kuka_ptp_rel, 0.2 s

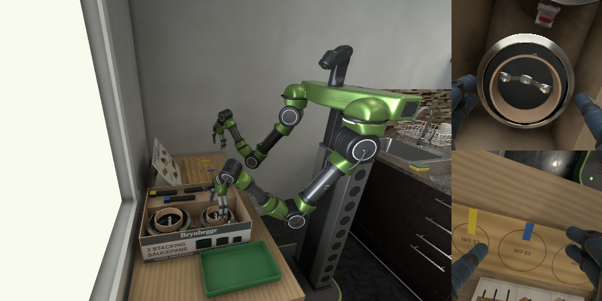R joints 41 25 122 -18 -109 -165, 419 -558 213, 0 0 -100, -38 93 0, 90, tips 0 -54 145, 12 53 147, -12 53 147. L joints -15 22 111 33 -104 129, 561 39 147, 13 3 -99, 18 -98 0, 114, tips 0 66 146, 12 -65 146, -12 -65 146. Torso joints 557. Base. Camera 730 784 768, -24 -88 -40, -97 25 3

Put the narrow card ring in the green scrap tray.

R: GRIP(90.1)
L: PTP_REL {A1 -0.10, A2 -1.71, A3 -0.78, A4 -0.39, A5 2.38, A6 -1.51}
L: GRIP(113.8)
